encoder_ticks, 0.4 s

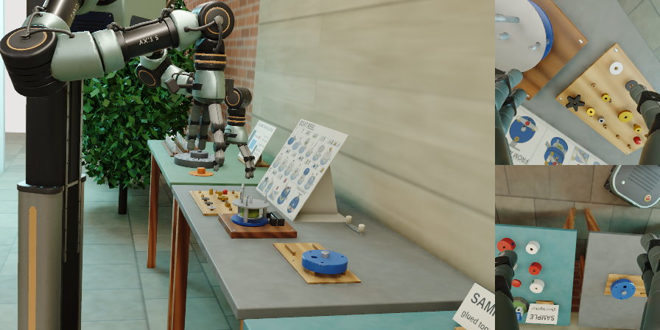R joints 0 54 125 59 -108 -91, 383 -370 349, 3 0 -100, -50 87 -1, 126, tips 0 -75 146, 12 74 147, -12 74 147. L joints -25 47 114 42 -82 -8, 304 399 165, -1 0 -100, -91 42 0, 114, tips 0 66 146, 12 -66 147, -12 -65 147. Torso joints 930. Base. Camera 617 -1448 519, -14 97 -18, 99 15 7
2050,2663,3471,2716,815,1016,126,0,-75,146,12,74,147,-12,74,147,1761,2578,3340,2522,1114,1960,114,0,66,146,12,-66,147,-12,-65,147,930,0,0,2048

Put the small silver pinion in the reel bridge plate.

2050,2663,3470,2716,815,1016,126,0,-75,146,12,74,147,-12,74,147,1752,2606,3293,2547,1168,1994,101,0,57,146,12,-60,147,-12,-59,147,930,0,0,2048
